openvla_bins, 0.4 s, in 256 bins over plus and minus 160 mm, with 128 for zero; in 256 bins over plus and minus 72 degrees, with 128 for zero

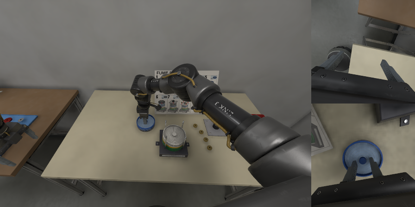R -64 103 788, 0 72 69, -3 69 -72, 36. L -563 196 528, 0 72 70, 5 -69 72, 110. Base. Camera 1520, 0 -72 -69

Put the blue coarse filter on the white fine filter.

128 133 132 128 128 128 84 128 128 128 128 128 128 255 128 128 128
